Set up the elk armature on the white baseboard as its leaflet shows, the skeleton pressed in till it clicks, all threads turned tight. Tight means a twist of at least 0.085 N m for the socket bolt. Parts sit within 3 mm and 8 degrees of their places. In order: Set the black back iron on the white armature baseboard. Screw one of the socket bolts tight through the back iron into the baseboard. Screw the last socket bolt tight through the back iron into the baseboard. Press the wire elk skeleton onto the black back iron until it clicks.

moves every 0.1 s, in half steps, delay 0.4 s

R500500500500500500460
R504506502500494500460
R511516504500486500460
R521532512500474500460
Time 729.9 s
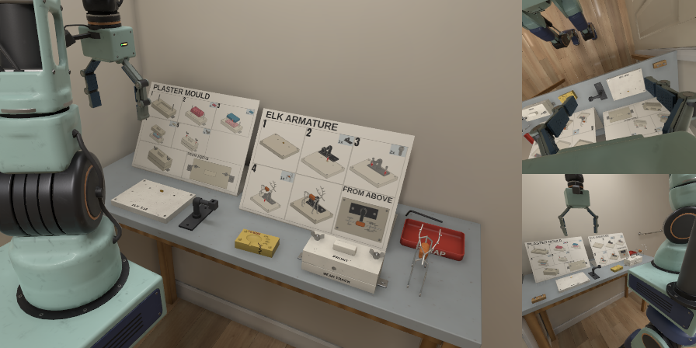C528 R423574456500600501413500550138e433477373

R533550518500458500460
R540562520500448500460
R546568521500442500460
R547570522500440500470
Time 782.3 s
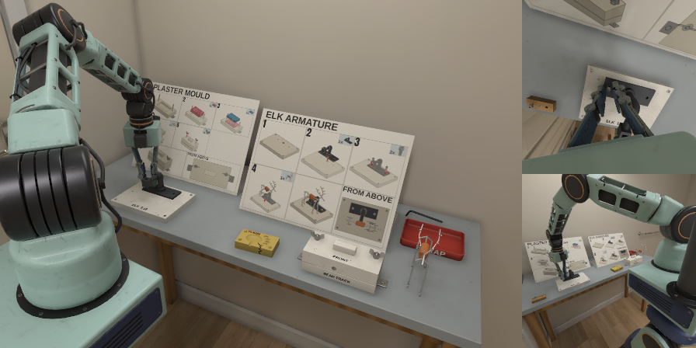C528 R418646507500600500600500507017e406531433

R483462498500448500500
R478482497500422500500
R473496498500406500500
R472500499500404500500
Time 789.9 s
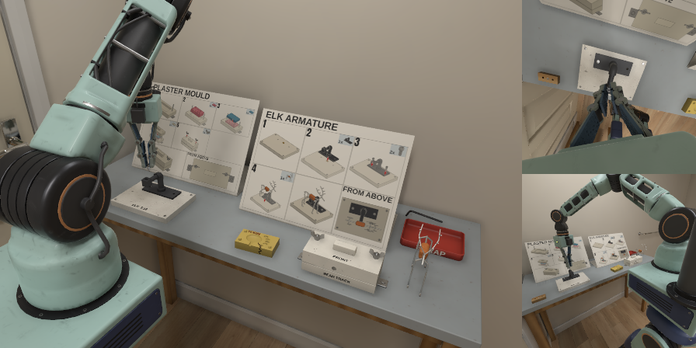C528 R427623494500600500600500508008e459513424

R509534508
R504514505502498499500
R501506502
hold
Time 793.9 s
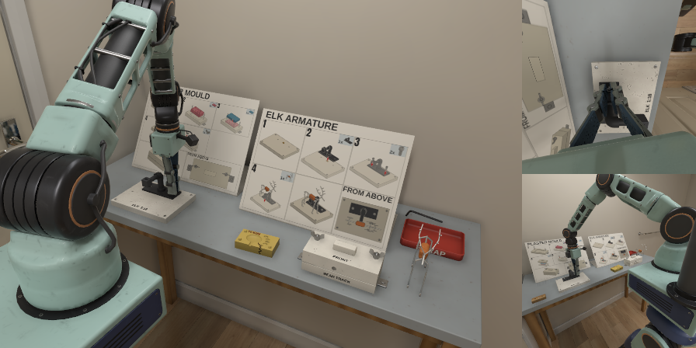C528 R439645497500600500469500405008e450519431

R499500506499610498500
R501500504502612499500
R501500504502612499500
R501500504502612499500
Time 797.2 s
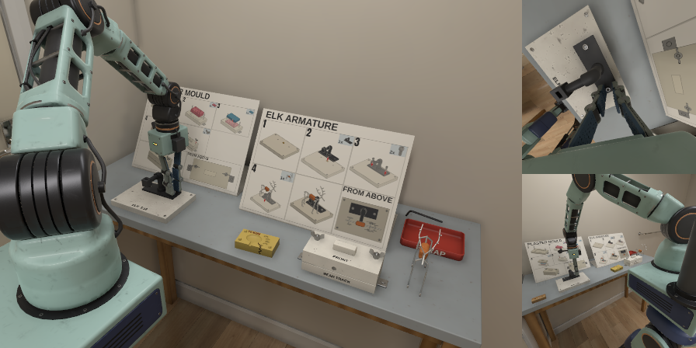C528 R439645497500600500552500585016e416522432

R500500500500390500500
R500500500500390500500
R500500500498388501500
R502500499498390501500
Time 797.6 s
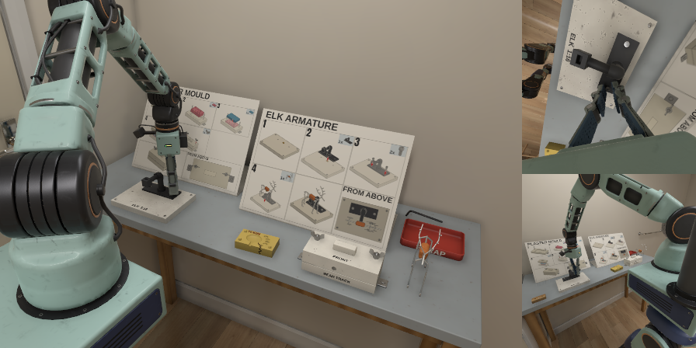C528 R439645498500600500471500596016e424519432

R500500500501390502500
R500500500501388502500
R499500498498388501500
R499500498498390501500
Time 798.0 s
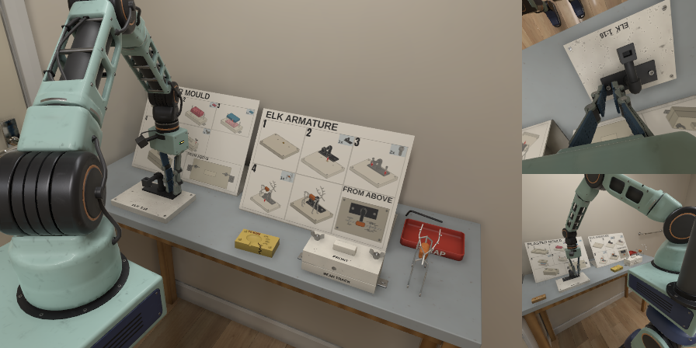C528 R439645497500600500410500543016e432518431

R500500500500390500500
R500500500501388502500
R500500500500390503500
R500500500500392500500
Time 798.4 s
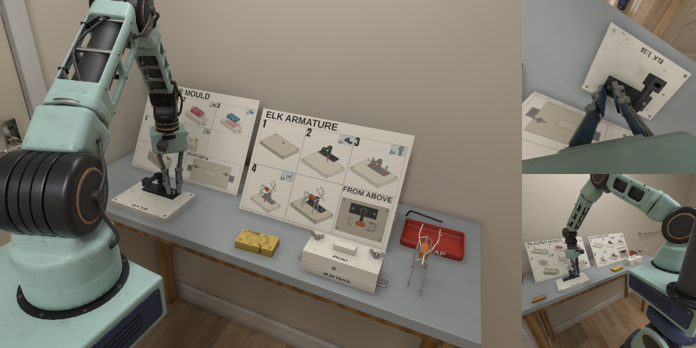C528 R439645497500600500408500462016e441518431

R500500500500390500500
R499500498500388500500
R502500499500388503500
R500500500500388503500e532512499
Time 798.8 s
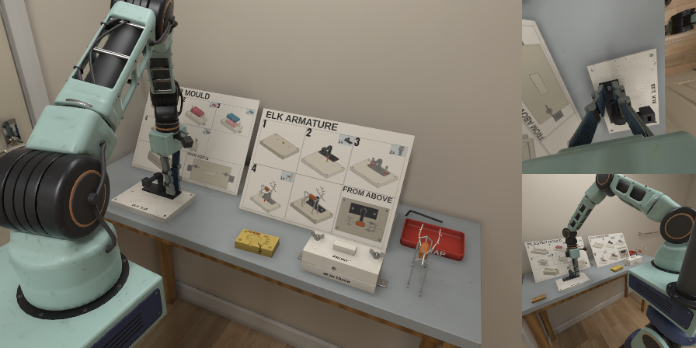C528 R439645497500600500467500406016e450519431

R501500502501388502500
R497502500500390500500
R499500498500390500500
R500500500501390502500
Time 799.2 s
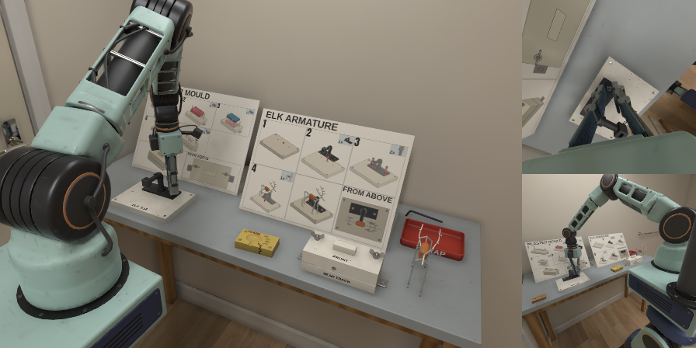C528 R439645497500600500548500412016e457521430

R500500500501398502500
R500500500500410500500
R500500500498446501500
hold
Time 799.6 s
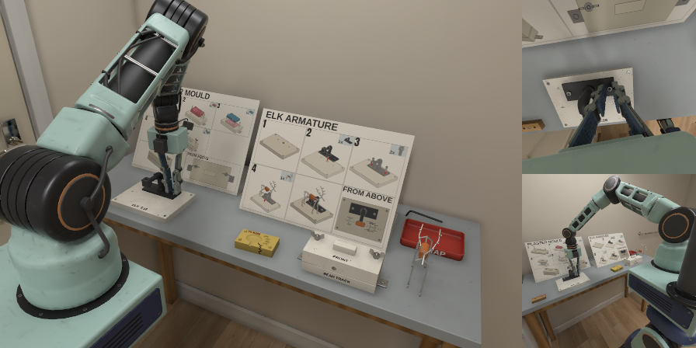C528 R439645497500600500597500477016e464525430

R500500500500498500500
hold
R500500500500504500484
R502500499500516500500
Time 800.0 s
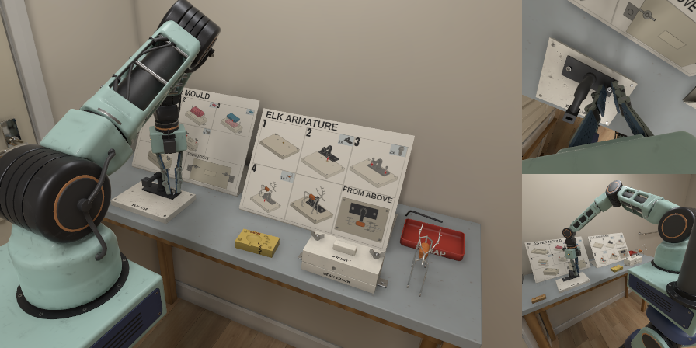C528 R439645497500600500596500530016e469528430

R500500500500534500500
R500500500500558500500
R500500500500582500500
R500500500499600498500
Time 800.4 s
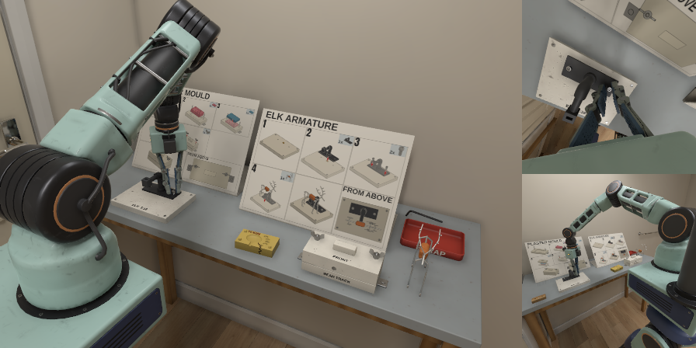C528 R439645497500600500596500527010e469528430

R498500501499606498500
R497500500500610497500
R497500500500612497500
R497500500499610498500
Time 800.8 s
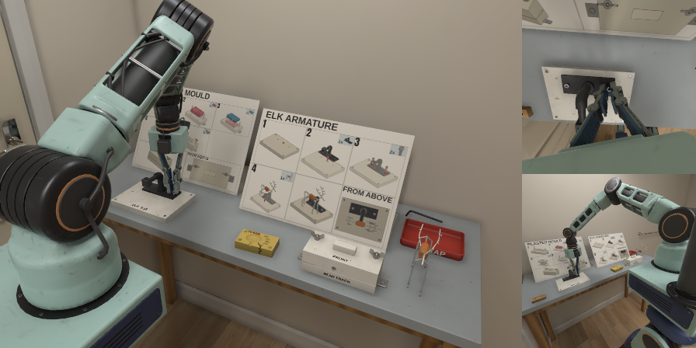C528 R439645497499600500598501478007e466526430

R498500501499610498500
R497500502499612498500
R497500502499610498500
R497500502502610499500
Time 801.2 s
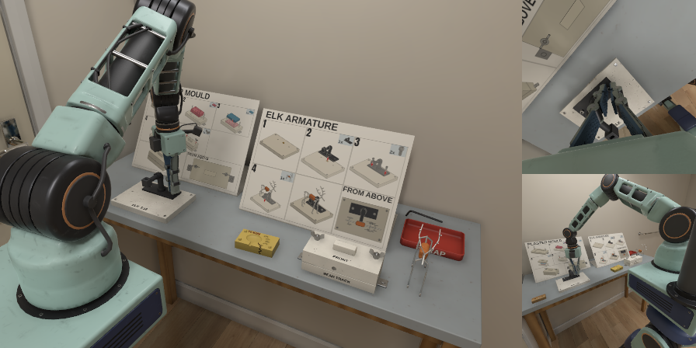C528 R439645497500600500549500413007e459522430

R497500502502612499500
R497500502500610497500
R498500504499610498500
R498500504502610499500
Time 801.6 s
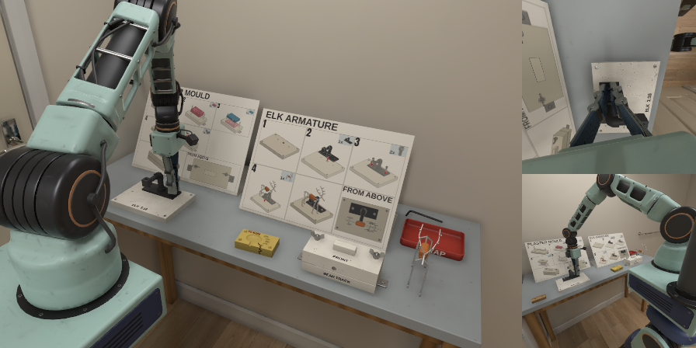C528 R439645497500600500468500405007e451519431

R498500504502610499500
R498500504502610499500
R498500504502610499500
R499500506500610497500
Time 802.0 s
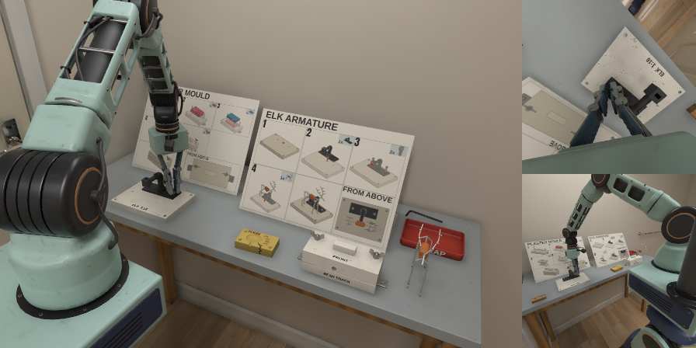C528 R439645497500600499408500460007e443518431

R499500506500610497500
R499500506502612499500
R501500504502610499500
R501500504500610497500
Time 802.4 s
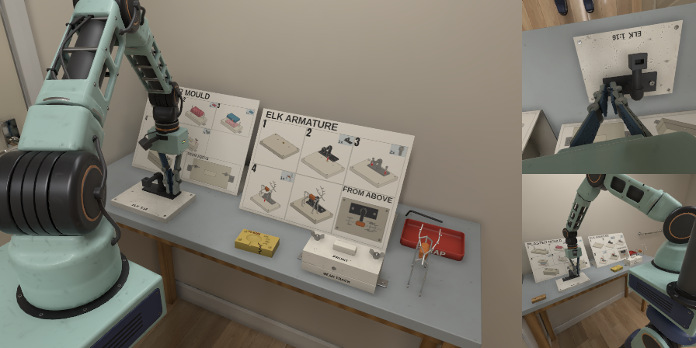C528 R439645497500600500409500542007e435517431

R501500504500610497500
R500500503500610497500
R500500503500608497500
R500500503500610497500
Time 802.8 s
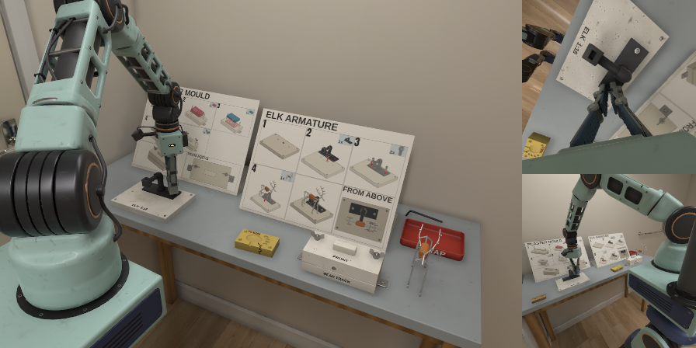C528 R438645497499600499470500595007e427519432

R500500503500610497500
R500500503500606497500
R500500503502592499500
R498500501502554499500
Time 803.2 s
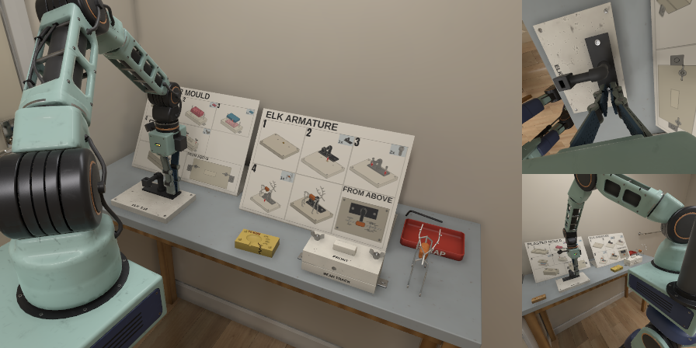C528 R438645497499600499550501587007e419521432

R498500501502518499500
hold
R498500501500500500500
hold
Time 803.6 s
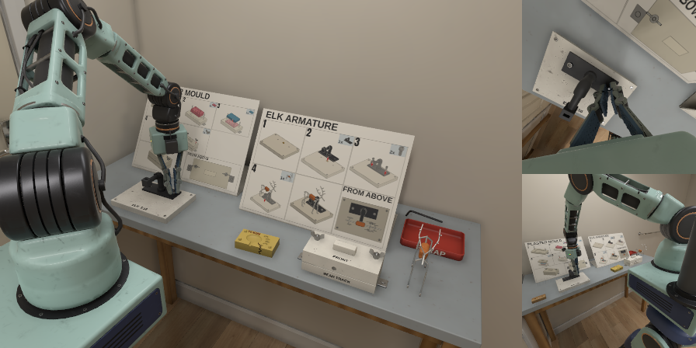C528 R439645497499600500595501532007e412524432

hold
R498500501500482500510
R498500501500464500508
R500500500500438500500
R500500500500416500500
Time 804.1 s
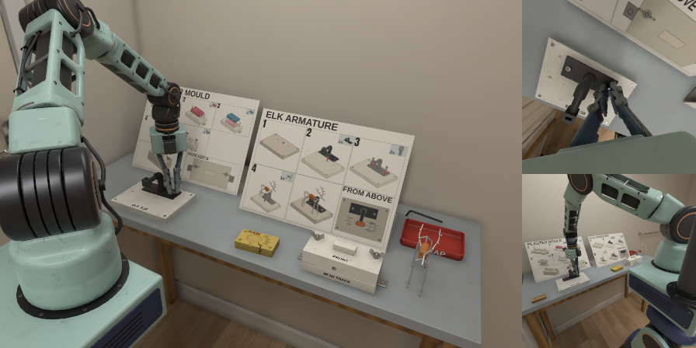C528 R439645497500600500596500529007e411524431

R502500499498402501500
R500500500498392501500
R502502499500390500500
R500500500501390502500e529490498
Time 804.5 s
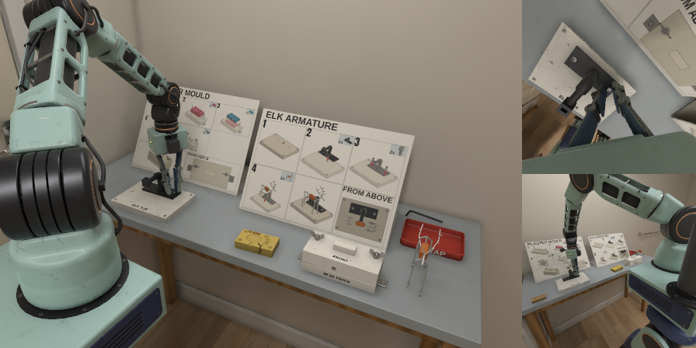C528 R438645497500600500580500559016e413523431

R500500500501390502500
R500500500500390500500
R499500498498390501500
R500500500498388501500
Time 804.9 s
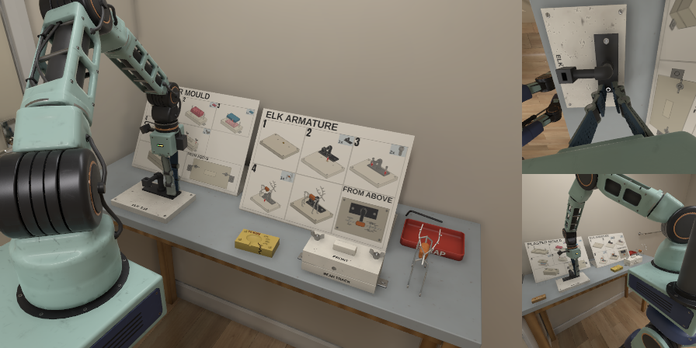C528 R438646497500600500513500599016e421520432

R502500499500390500500
R500500500500390500500
R500500500498388501500
R500500500498388501500
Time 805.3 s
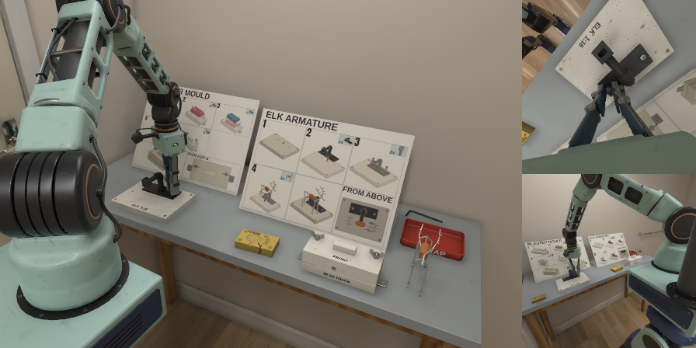C528 R438645497500600500435500576016e428518431

R500500500500388503500
R500500500501390502500
R500502500501390502500
R499502498498390501500
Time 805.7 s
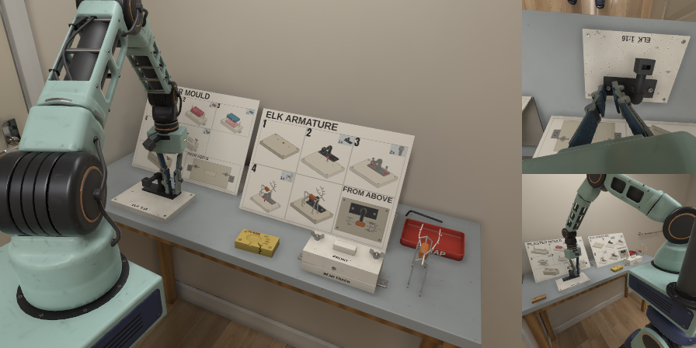C528 R439645497501600500400501502016e436518431

R500500500498390501500
R500500500501388502500
R500500500501388502500
R500500500500388500500
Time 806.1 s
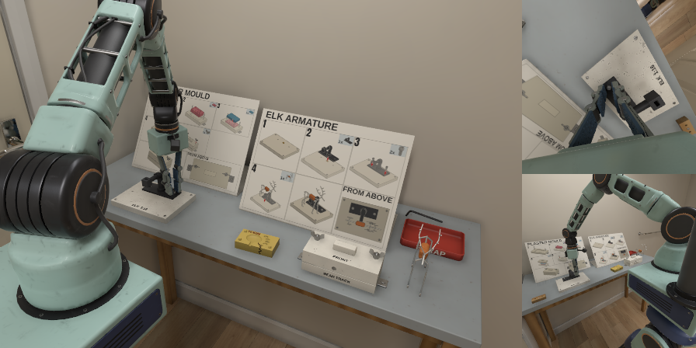C528 R439645497500600500431500428016e445518431

R500500500500390500500
R500500500500390503500
R500500500500388503500
R502502499500388500500
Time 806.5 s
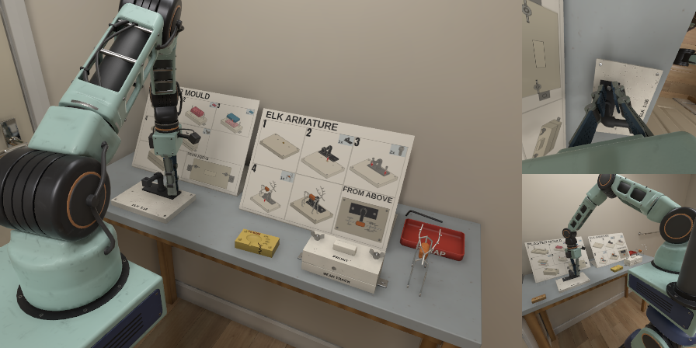C528 R439645497500600500508500400016e453520431

R500500500501390502500
R500500500501392502500
R501500502500396500500
R499500498500410500500
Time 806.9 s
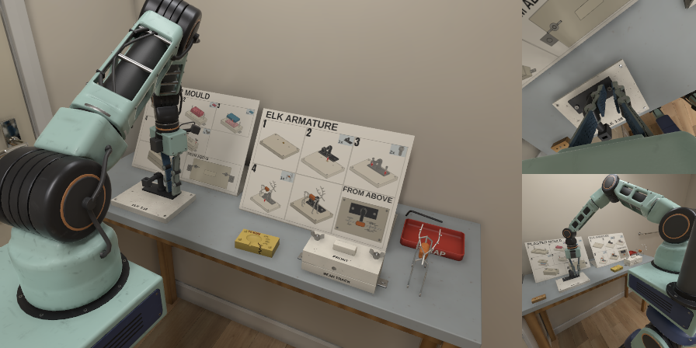C528 R439645497500600500580500440016e461523430

R498500501500446500500
R500500500500480500500
hold
hold
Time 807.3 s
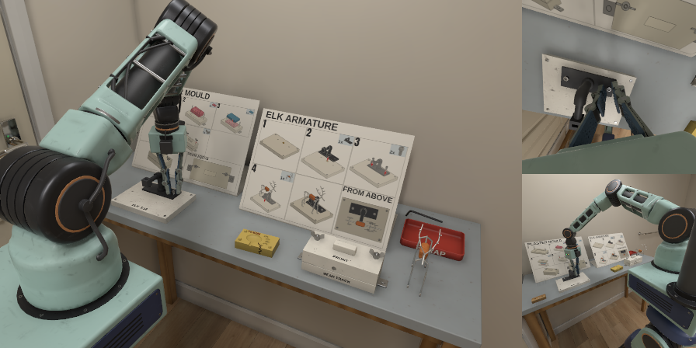C528 R439645497500600500599500514016e467527430

R502500499498518501484
R500500500500536500500
R500500500500560500500
R500500500500582500500
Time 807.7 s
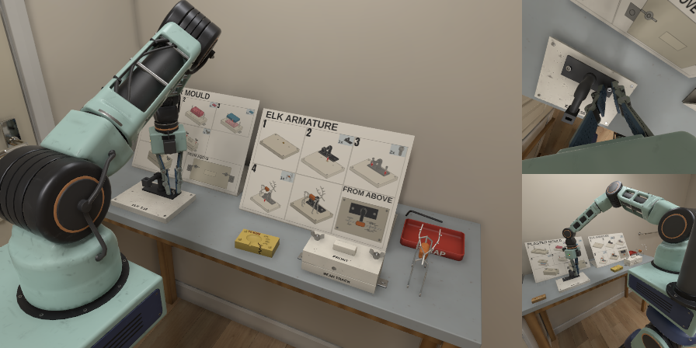C528 R439645497500600500595500530016e469528430

R500500500500598500500
R500500500499608498500
R498500501499612498500
R497500500500612497500
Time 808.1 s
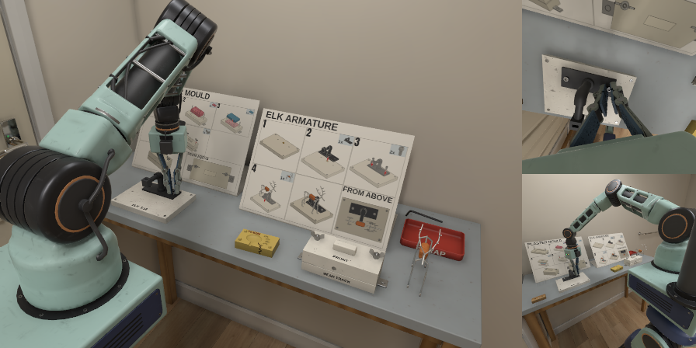C528 R439645497500600500600500496008e467527430

R497500500500612497500
R498500501499610498500
R498500501499610498500
R497500502499610498500
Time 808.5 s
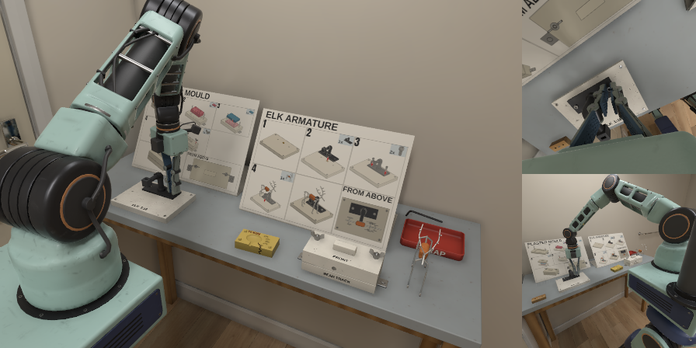C528 R439645497499600500566500425007e461524430

R497500502502610499500
R497500502502610499500
R497500502499610498500
R498500504499614498500
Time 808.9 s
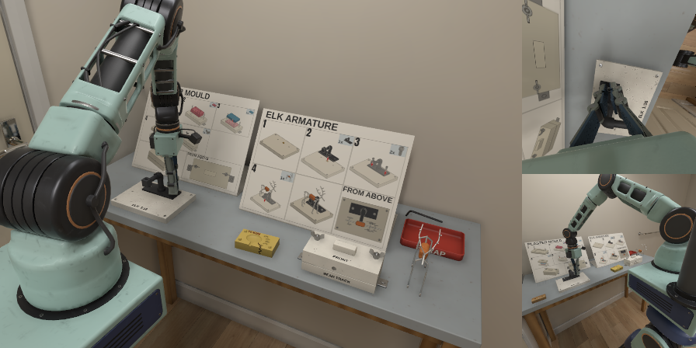C528 R439646497500600500489500401007e453520431

R498500504502610499500
R498500504502610499500
R498500504500610497500
R500500503500610497500
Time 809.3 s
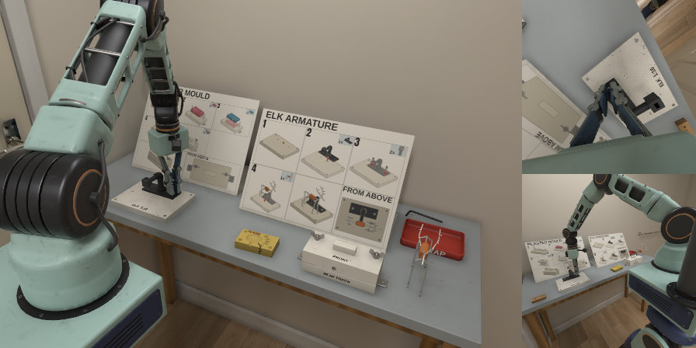C528 R439646497500600499419499442007e445518431

R501500504502612499500
R501500504502612499500
R501500504500612497500
R501500504500612497500
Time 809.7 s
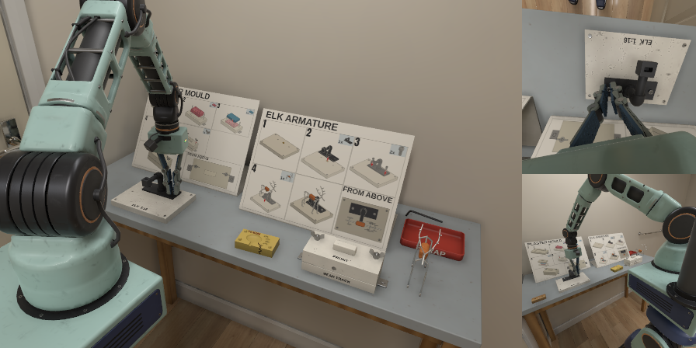C528 R439646497500600499402500521007e437518431

R502500503500610497500
R502500503500610497500
R502500503500610497500
R501500502500610497500
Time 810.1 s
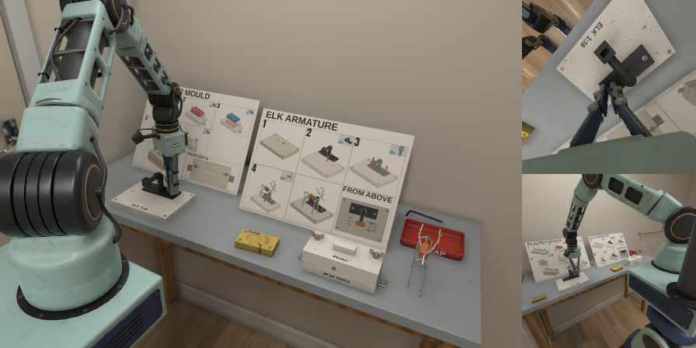C528 R438646497500600499451500587007e429518431

R501500502500612497500
R501500502500610497500
R501500502500604497500
R501500502500588497500
